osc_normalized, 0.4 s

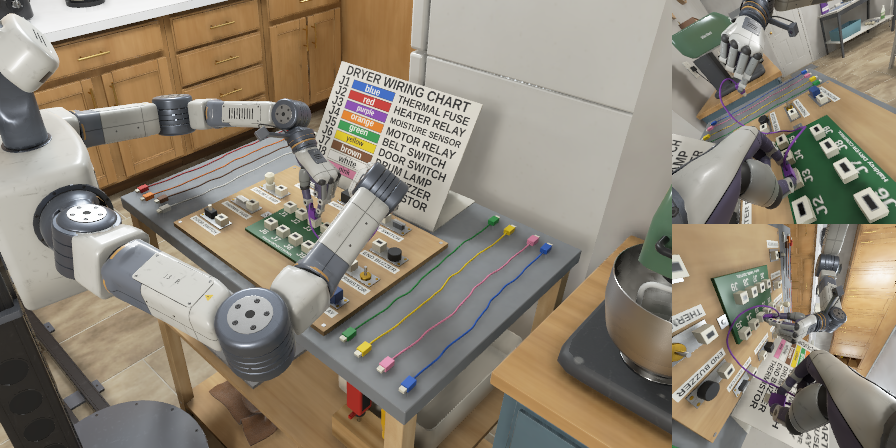R 610 -300 152, 76 14 -63, -18 98 0, 5, tips 16 30 125, 16 57 126, 6 44 66, -10 42 58, -22 41 52. L 553 -117 57, -19 -14 -97, -20 97 -11, 2, tips 16 -35 124, 16 -59 126, 7 -45 63, -10 -43 56, -22 -42 51. Base. Camera -27 -1065 789, 46 68 -57, 82 -57 -2

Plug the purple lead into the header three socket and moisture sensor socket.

[0.000, 0.000, 0.000, 0.000, 0.000, 0.000, 1.00, 0.000, 0.000, 0.000, 0.000, 0.000, 0.000, 0.000, 0.000, 0.000, 0.000, 0.000, 0.000, 0.000, 0.000, 0.000, -0.002, -0.002, -0.019, -0.023, -0.010, 0.026, 1.00, 0.000, 0.000, 0.000, 0.000, 0.000, 0.000, 0.000, 0.000, 0.000, 0.000, 0.000, 0.000, 0.000, 0.000, 0.000, 0.000, 0.000, 0.000]
